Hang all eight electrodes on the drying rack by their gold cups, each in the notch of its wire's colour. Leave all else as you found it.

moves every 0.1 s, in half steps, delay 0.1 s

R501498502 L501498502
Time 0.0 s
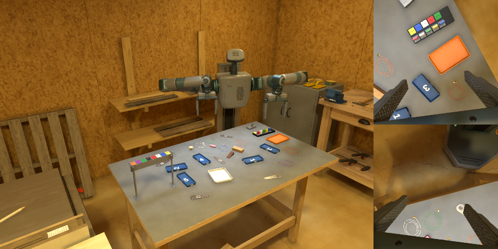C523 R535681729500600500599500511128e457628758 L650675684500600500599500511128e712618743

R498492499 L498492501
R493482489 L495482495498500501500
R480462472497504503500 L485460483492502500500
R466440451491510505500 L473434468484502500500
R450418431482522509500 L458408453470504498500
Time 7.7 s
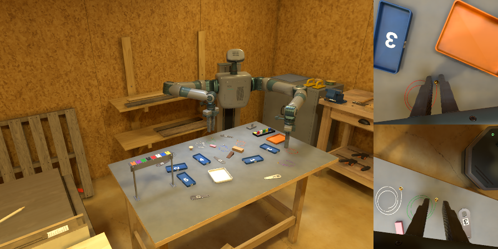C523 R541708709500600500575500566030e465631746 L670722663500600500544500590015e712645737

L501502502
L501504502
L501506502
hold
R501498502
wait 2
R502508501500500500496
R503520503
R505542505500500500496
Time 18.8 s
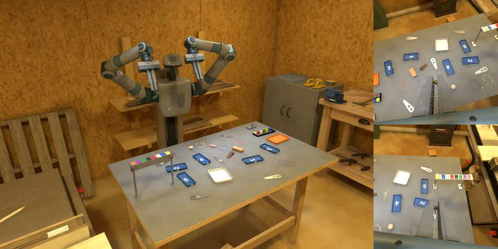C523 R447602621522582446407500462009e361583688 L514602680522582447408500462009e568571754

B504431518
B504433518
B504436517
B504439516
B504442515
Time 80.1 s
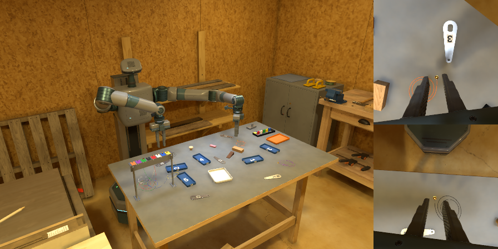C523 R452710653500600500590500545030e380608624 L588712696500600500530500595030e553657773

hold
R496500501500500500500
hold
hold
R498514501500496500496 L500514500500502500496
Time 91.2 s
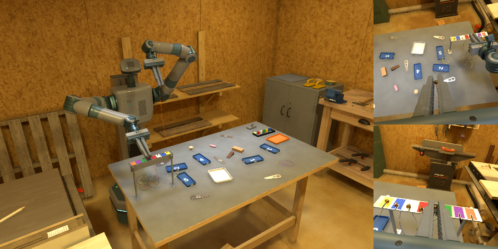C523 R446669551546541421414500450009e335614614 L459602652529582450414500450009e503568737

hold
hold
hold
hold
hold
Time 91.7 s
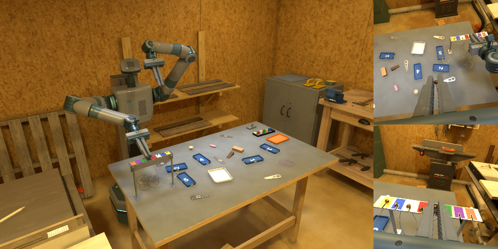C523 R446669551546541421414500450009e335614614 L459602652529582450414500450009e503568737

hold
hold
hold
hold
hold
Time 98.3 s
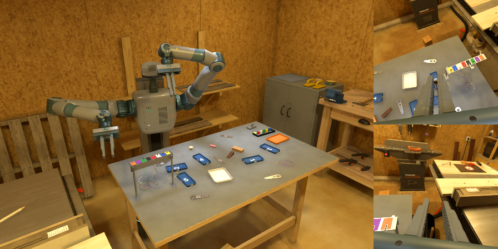C523 R402655529525541412404500472030e307618619 L480602598515582445404500472009e546572664

R498498501500500500540 L500500506e498542449
R488496495500500500540e492518500 L495498514e493530460
R470496483500500500540e481532507 L484498525e489514476
R445496467500500500540e470538519 L470496543498500499500
R418494450500500500540e461536532 L453498563495500497500
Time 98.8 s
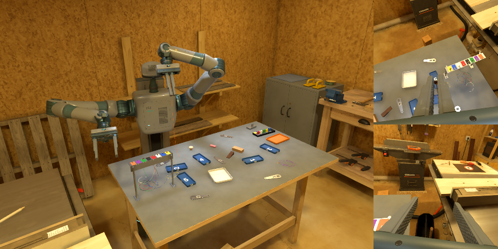C523 R398655525525541412404500472109e304622621 L478602601516582445404500472009e544577657

R395492434500500500519e459532538 L433496581489500497500
R379490423e463530537 L416498587484500496500
R372492419498500501500e471526531 L401496577480500495500
R374492419e475532523 L389498549478500494500
R384494426 L383498505475500492500
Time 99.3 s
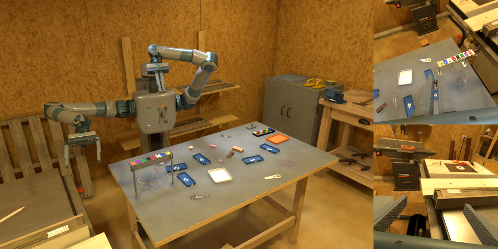C523 R372654509526541413404500472128e296629629 L459602617519573435404500472009e530567661

R402494438 L386498461475500492500
R430494455 L398498424476500494500
R457494472 L413496404476500494500
R482494488 L425496392474500495500
L428496389471500493500
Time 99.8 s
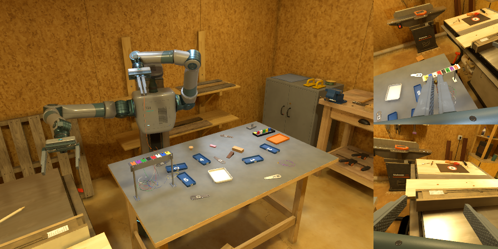C523 R357654498526541413404500472128e295632630 L436602601523559423404500471009e505565656

L427496387471502493500
L427496385473502493500e415526471
L430500382478502494500e417532471
L440510382482502495500
L457530383487502497500
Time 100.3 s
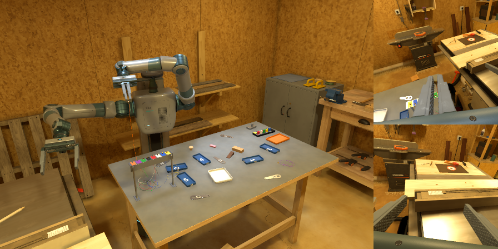C523 R357653498525541412404500472128e295632630 L420602575526544414404501471009e486571649

L478554390e465568439
L504582408
L522604428
L527620449
L524628466e519576441
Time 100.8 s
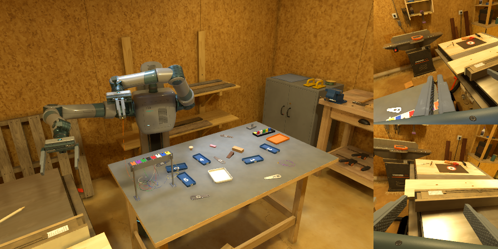C523 R357653498525541412404500472128e295632630 L419621555526541412404500472009e484585637

L516632481
L509636489
L506634492
L507630496
L506614498
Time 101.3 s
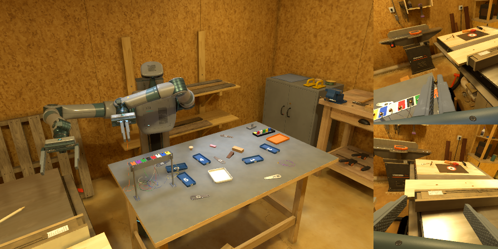C523 R357653498525541412404500472128e295632630 L421651551525540412404500472009e485601627

L506592498
L504564499
L502540501
hold
hold
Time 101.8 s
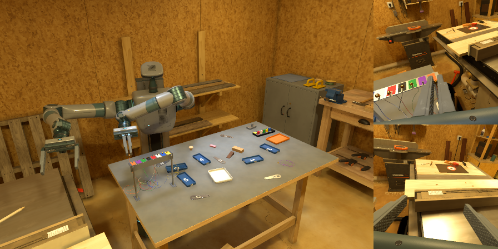C523 R357653498525541412404500472128e295632630 L422665551525540412404500472009e484609623

hold
L509506489
L516512477
L521516469
L519512472
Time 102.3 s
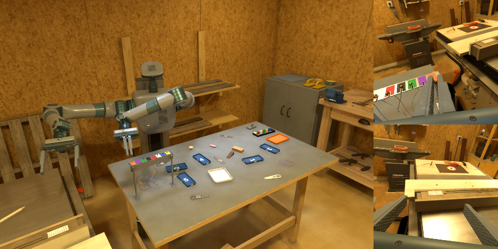C523 R357653498525541412404500472128e295632630 L424667547525541412404500472009e486611622

L516506477
L515500479
L514498482
L514498484
L511500487
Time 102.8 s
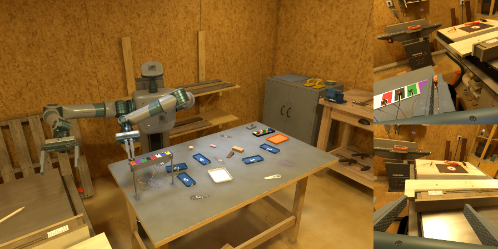C523 R357653498525541412404500472128e295632630 L427668542526541412404500472009e488612621

L508502492e498504499
L505502496e496502499
hold
L501500502
hold
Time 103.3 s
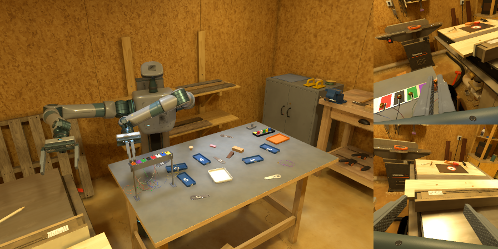C523 R357653498525541412404500472128e295632630 L428669541525541412404500472009e488612621

hold
hold
hold
L503498503500500500506
hold
L502496506
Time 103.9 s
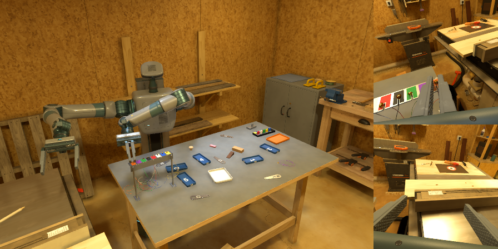C523 R357653498525541412404500472128e295632630 L428669540525541412404500472015e488612621

L498494515
L492488531
L487472558
L489454580501500502500
L518440595500496508500
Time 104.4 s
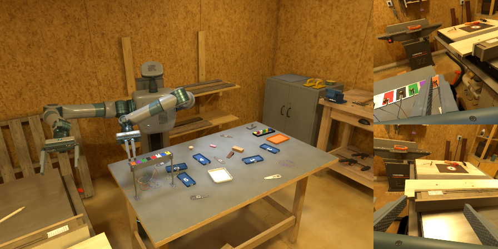C523 R357654498525541412404500472128e295632630 L426667547525541412404500472015e488608623

R501496504 L556438599500492515515
L603452581503488524500
L635470560503484534500e641478515
L655484542506476544500
L658492537506470552500
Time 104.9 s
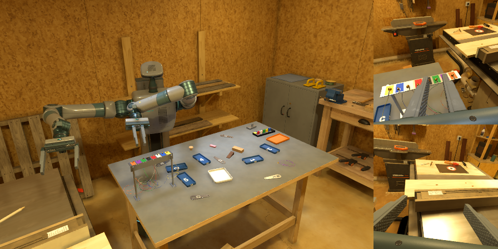C523 R357653498525541412404500472128e295632630 L443657564524546414407484466030e512601627

L656496538506466559500
L652500539507462562500
L652502539507458562500
L652506539509454562500
L654508538509450562500e648550569
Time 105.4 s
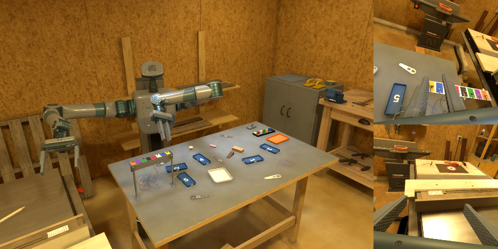C523 R357653498525541412404500472128e295632630 L476656572521560423435450443030e549609636

L652512539510450559500e640552580
L650514540510448558500e630552587
L649516542509446556500
L648516540511444555500
L648518540511442553500
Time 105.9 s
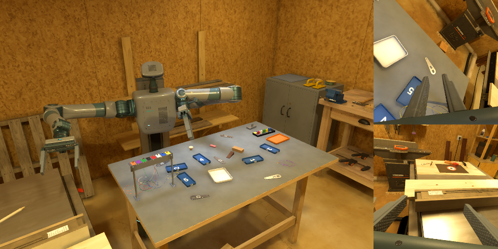C523 R357653498525541412404500472128e295632630 L509659581519574436489436424030e578621656

L646522541512440551500
L646524541511440547500e573544600
L644526541512438544500
L644528541514436542500
L642530542516434541500
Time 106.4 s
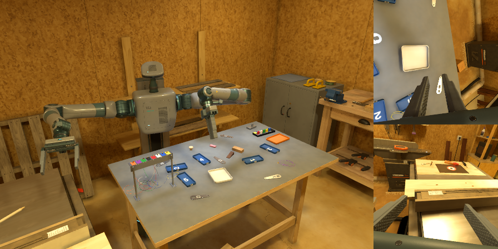C523 R357653498525541412404500472128e295632630 L542665589514586450547450427030e595631678

L642532540515434539500
L640534540514432536500
L640536540515432533500e523524560
L637538539516430529500e515514548
L637540539518430526500
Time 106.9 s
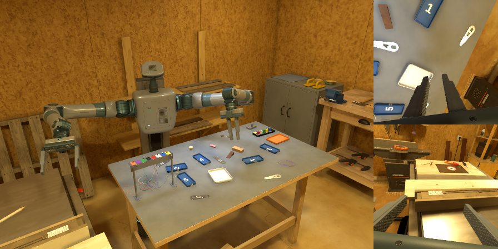C523 R357653498525541412404500472128e295632630 L573672598509594467589478459030e601638693

L637542537519428524500
L636544535518428522500
L634548536520428519500
L634550536519428516500
L636550535520434511500e496508485
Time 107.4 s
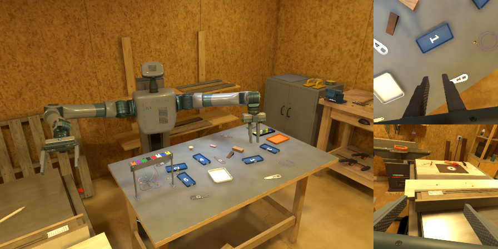C523 R357653498525541412404500472128e295632630 L603683605503599485599498511030e602641697

L636554535517442508500e496506476
L634562534514452505500e494510472
L627576531511460503500e493518467
L601588526508472500500
L569594518506484498500
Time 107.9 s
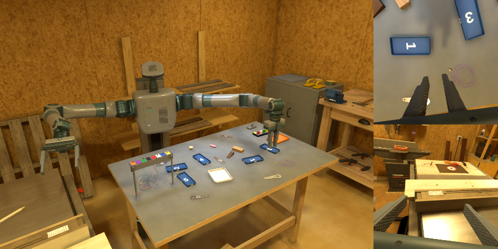C523 R357653498525541412404500472128e295632630 L633697613499600498587502550030e601644691

L536580509
L516556504501498498500
L502528501
hold
hold
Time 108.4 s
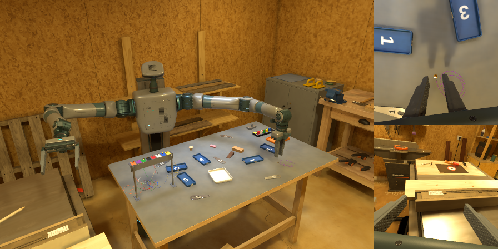C523 R357653498525541412404500472128e295632630 L639711614499600500584500554030e601649690

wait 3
L498498501
hold
hold
L498514501500500500496
L500530500
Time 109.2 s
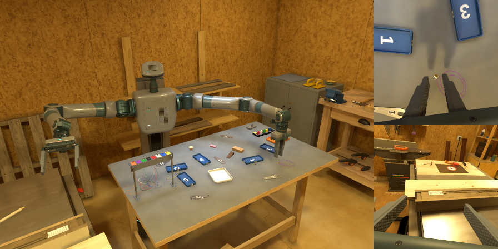C523 R357653498525541412404500472128e295632630 L639712614500600500584500554026e601649690

L500544500499500498496
L500544500
L500538500500500500496
L500528500
L499522502500500500497
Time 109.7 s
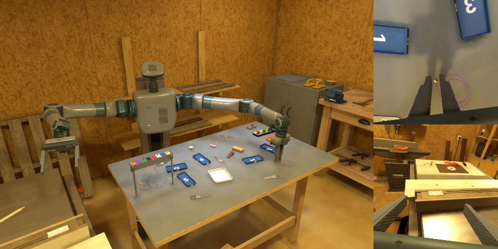C523 R357653498525541412404500472128e295632630 L639721614500600500584500554018e601653690

L499518502
hold
hold
hold
L499506502500500500496
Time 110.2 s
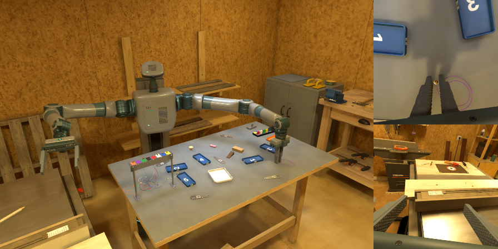C523 R357653498525541412404500472128e295632630 L639722614501600500584499554015e601654690

hold
L499506502499500502497
hold
L499506502501500502497
hold
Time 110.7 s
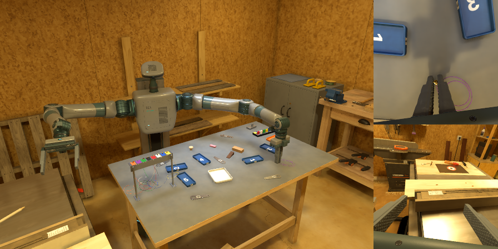C523 R357653498525541412404500472128e295632630 L639722614500600500584500554009e601654690

hold
L499490502
L499470502
L499430502e501468496
L499390502498502501500e498454494
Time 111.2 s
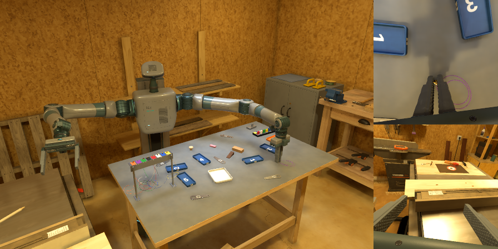C523 R357653498525541412404500472128e295632630 L639718614500600500584500554009e601652690

L495354505498508499500e497442497
L490338509498514499500e495436497
L485330513495520497500
L482330517493526498500
L477332521493534496500
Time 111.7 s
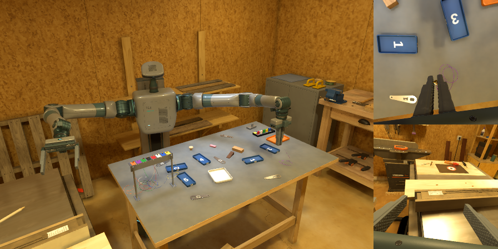C523 R357653498525541412404500472128e295632630 L637683615502600496590500544009e601639692

L475332523492540494500
L473334524490548492500e490432509
L471336524489554491500e486418516
L471338524488558487500e482404526
L467338524487558485500e475396530
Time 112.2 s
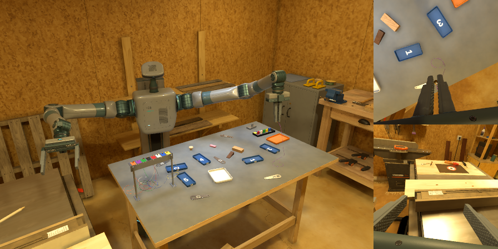C523 R357653498525541412404500472128e295632630 L632647620505599487600496508009e599622697

L458340522487560483500e471400531
L443346520487558483500e469404531
L421360516488558480500e473422530
L399376511488558480500e478440525
L377400505490558478500e483460521
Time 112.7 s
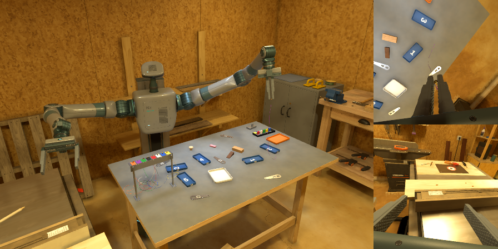C523 R357653498525541412404500472128e295632630 L618614623510596474592481465009e593603705

L361424499489558476500
L348450492491558474500
L341470488491556474500
L337486487491556474500e492486500
L334494486493556473500e488482493
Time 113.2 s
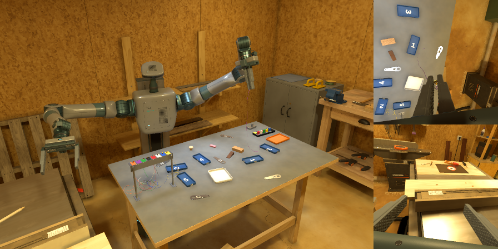C523 R357653498525541412404500472128e295632630 L585603621516591461562460433009e592599708

L334498484492556471500e483474484
L334500484494554471500e477468471
L334500484493554469500e469460463
L334500484493552467500e459454455
L333498482494552464500e449446450
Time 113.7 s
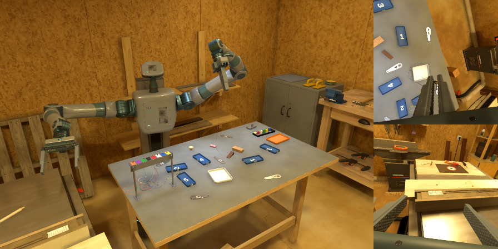C523 R357653498525541412404500472128e295632630 L548603617520584449518446418009e586591703

L331498482494550464500e438440442
L334496484496550464500e429436437
L334498484496548462500e417434434
L335498479495548460500e404434429
L335498473497546459500e390434425
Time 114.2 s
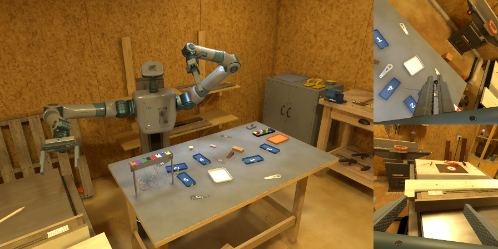C523 R357653498525541412404500472128e295632630 L511602613524575439471445422009e569576689

L337498464497544457500e379440421
L341496457498544457500e370446422
L344498448498542455500e365456423
L349496440498542455500e359466425
L350498431497538453500e354478428
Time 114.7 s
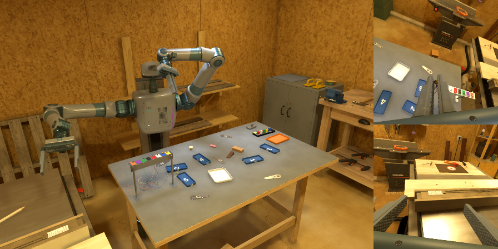C523 R357653498525541412404500472128e295632630 L476602602527566430431463438009e539564673

L355498424495536454500e350488431
L355498418494532456500e348498436
L356496413493528460500e347506443
L357496411492524465500e345516449
L361500410491520467500e346526453
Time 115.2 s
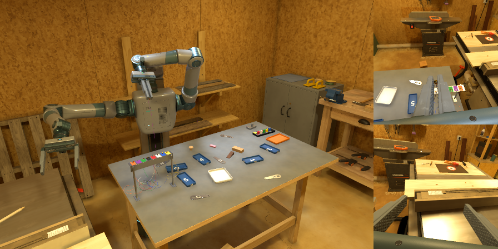C523 R357653498525541412404500472128e295632630 L443602583530555422410489458009e505563659

L373518402489516474500e356542453
L397542396488512480500e382566433
L447580398488506487500e434582419
L494614410488504493500
L523642433489502497500
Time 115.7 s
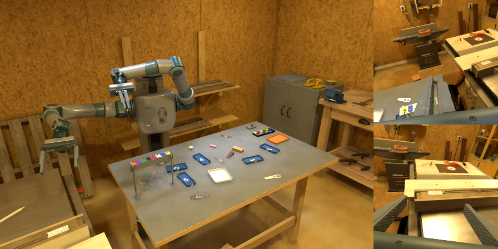C523 R356654498525541412404500472128e295632629 L423614561532545417406501465009e483576645

L526656458491502498500
L517662479494502500500
L509664489496502499500e485574446
L506656492e478572452
L507640494e476570459
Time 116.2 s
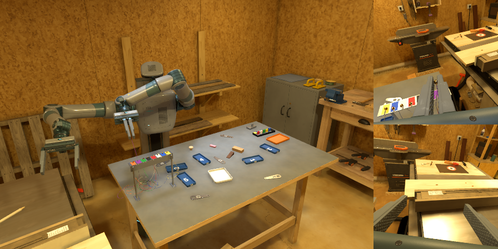C523 R357653498525541412404500472128e295632630 L427650555531540414406500466009e483591633

L508604498
L504570501
L503534503
hold
hold
